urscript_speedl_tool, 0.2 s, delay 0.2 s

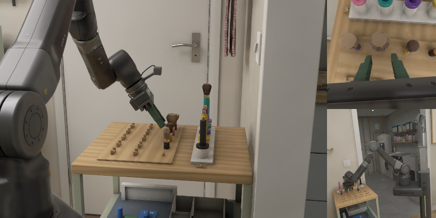R -8 363 1226, 56 83 1, 2 0 -100, 38. Base. Camera 416, 0 25 97, 100 0 0

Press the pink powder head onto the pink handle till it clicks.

speedl(in_tool([0.009, -0.001, 0.049, 0.00, 0.00, 0.00]), a=5)
rq_move(167)
set_base([0.000, 0.000, 0.00])
